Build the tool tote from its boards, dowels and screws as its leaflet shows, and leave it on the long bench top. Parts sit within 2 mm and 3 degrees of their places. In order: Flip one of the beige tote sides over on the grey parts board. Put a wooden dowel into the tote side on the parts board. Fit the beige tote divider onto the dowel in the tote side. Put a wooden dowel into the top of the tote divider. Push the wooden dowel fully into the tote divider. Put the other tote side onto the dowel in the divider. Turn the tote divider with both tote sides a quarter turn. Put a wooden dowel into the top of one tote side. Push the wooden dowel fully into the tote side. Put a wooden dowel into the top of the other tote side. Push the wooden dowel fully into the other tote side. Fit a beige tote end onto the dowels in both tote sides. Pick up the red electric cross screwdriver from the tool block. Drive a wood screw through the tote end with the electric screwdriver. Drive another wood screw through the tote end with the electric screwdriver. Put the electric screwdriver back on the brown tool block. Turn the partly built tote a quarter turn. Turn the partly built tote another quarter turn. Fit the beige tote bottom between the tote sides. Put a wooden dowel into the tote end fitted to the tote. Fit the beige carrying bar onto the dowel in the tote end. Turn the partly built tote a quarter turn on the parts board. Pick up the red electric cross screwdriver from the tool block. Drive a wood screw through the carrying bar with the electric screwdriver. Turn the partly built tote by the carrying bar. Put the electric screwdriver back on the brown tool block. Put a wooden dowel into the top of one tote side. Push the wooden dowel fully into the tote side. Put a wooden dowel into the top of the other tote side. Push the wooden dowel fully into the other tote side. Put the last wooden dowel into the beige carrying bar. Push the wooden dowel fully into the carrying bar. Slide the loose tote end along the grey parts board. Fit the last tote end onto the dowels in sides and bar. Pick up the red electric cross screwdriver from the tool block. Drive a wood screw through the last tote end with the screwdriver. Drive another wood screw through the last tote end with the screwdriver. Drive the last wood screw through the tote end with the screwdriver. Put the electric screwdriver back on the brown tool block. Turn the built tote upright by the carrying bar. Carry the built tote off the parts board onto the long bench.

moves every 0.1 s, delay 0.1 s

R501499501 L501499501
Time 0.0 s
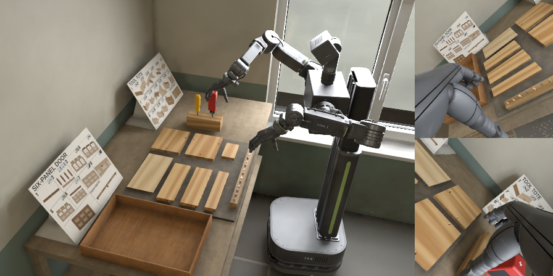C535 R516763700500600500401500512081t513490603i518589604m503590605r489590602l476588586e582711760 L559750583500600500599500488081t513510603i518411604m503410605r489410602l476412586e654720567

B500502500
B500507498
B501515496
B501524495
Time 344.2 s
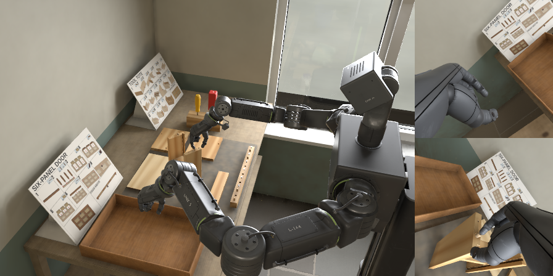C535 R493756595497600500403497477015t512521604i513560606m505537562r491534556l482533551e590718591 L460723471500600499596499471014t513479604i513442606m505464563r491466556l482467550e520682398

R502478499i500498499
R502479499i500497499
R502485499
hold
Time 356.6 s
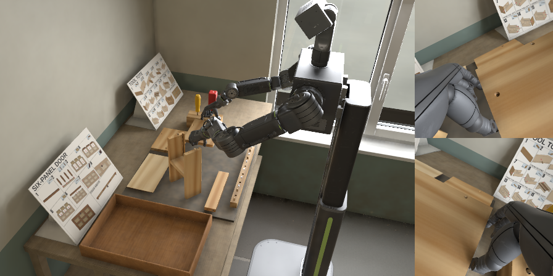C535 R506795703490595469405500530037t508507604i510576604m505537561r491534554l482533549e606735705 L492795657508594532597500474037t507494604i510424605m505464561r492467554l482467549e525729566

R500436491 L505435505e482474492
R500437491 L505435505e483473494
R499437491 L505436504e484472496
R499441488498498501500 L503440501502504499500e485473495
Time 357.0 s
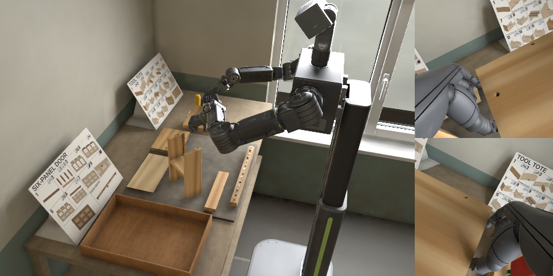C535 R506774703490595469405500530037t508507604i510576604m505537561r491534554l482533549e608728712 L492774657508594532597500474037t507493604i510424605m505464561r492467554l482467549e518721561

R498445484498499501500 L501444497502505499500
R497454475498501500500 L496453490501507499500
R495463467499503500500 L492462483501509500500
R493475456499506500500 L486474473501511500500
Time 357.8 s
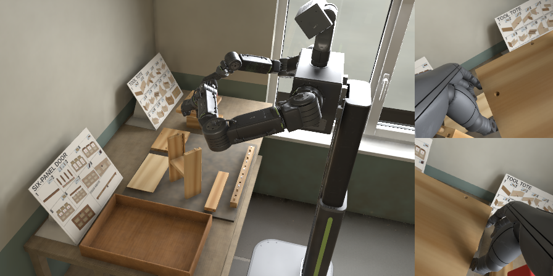C535 R503749688486594470409500542037t507507604i510576604m505537561r491534554l482533549e601726712 L484749643513594531593500462037t507493604i510424605m505464561r492467554l482467549e511707545

R488497434499510501500e458495488 L476497457501516500500
R488497434499510501500e452491486 L476498458501516500500
R487497433499510501500e443469491 L476497458502516500500
R486497432498510501500e432442494 L477497458502516500500
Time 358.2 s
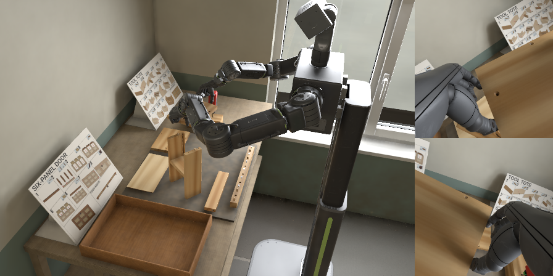C535 R499748668482594472417500555037t507507604i510576604m505537561r491534554l482533549e588726708 L473748627517594528586500449037t507493604i510423605m505464561r492467554l482467549e512703531

R486497433498510501500e425420489 L478497459502516500500
R486498435499510501500e424414474 L479498461501516499500
R486497436499510500500e428418455 L480498462501516499500
R485496437500510501500e436430439 L480498462501516499500
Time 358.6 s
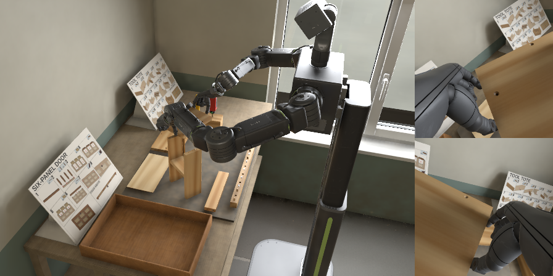C535 R494748647477594475426500567037t507508604i510577604m505537561r491534554l482533549e565704704 L462748611521594526577500437037t506492604i510423605m505464561r492467554l482467549e514700522

R485496438500510501500e446442430 L481498462501516500500
R485497439500510501500e458455426 L482500463501516500500
R486499443499509501500e468470427 L485502466501515500500
R488502451499507501500e479483439 L488505473501513499500
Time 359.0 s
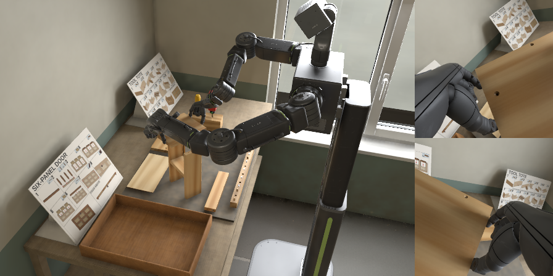C535 R489748627474594479437500578037t506507604i510577604m505537561r491534554l482533549e546683683 L453748596525594523567500426037t507492604i510423605m505464561r492467554l482467549e515701521

R489505460499505501500e486495450 L492507480500511499500
R492508472499503501500e491504463 L498510489500509499500
R494508482e495507477 L502510496
R496507490 L506509502
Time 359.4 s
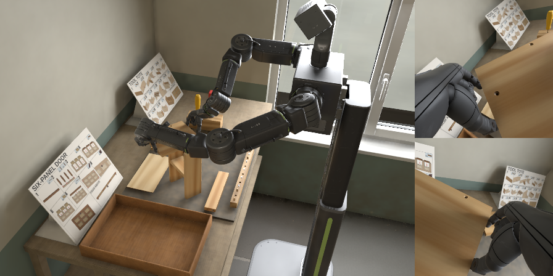C535 R486750614473595482445500584037t506507604i510576604m505537561r491534554l482533549e540679665 L447750585527594521559500420037t507492604i510423605m505464561r492467554l482467549e514702524

R497505494499499502500 L507506505
L508503506500504499500
hold
hold
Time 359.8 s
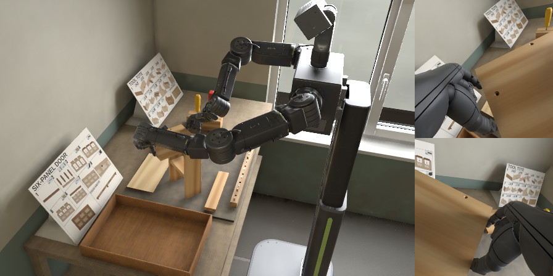C535 R486752612472595483446500584037t506507604i510577604m505537561r491534554l482533549e539681662 L446752584527594520558500419037t507492604i510423605m505464561r492467554l482467549e514703525

hold
R498500497498497501500 L509500506
L510501506
R499501497 L511502506499504499500
R500502497498498501500 L512503506
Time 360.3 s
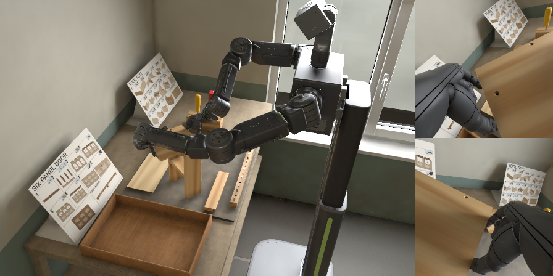C535 R486753612472594482446500584037t506507604i510577604m505537561r491534554l482533549e539681663 L446753584528594520558500419037t507492604i510423605m505464561r492467554l482467549e514704526

R500503497497498500500 L512503506498504498500
R500504497 L512504505
R499504497 L511505506
R499505497 L510506506
